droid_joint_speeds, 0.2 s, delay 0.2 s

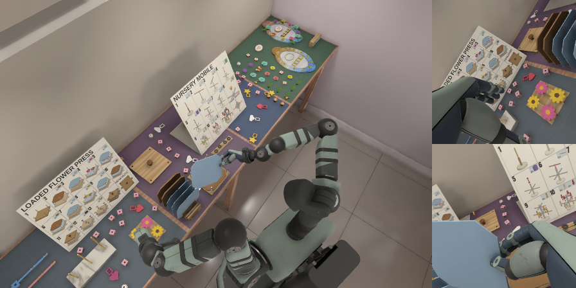R joints 119 48 68 129 30 20 36, 480 -17 242, 9 92 -38, 90 -24 -36, 0, tips 13 34 104, 19 43 105, 7 43 105, -9 35 47. L joints 167 1 -63 123 -46 -20 -32, 373 420 275, 0 0 -100, -100 0 0, 81, tips 13 10 103, 18 -89 104, 3 -90 105, -11 -90 102. Torso joints 673. Base. Camera 29 432 1407, 40 -36 -84, -62 -78 4

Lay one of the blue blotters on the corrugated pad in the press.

[-0.11, -0.02, -0.05, -0.04, 0.12, -0.10, 0.94, 0.99, 0.000, 0.000, 0.000, 0.000, 0.000, 0.000, 0.000, 0.000, 0.000, 0.000, 0.000, 0.000, 0.00, 0.00, 0.00, 0.00, 0.00, 0.00, 0.00, 0.00, 0.000, 0.000, 0.000, 0.000, 0.000, 0.000, 0.000, 0.000, 0.000, 0.000, 0.000, 0.000, 0.000, 0.000, 0.000, 0.00]
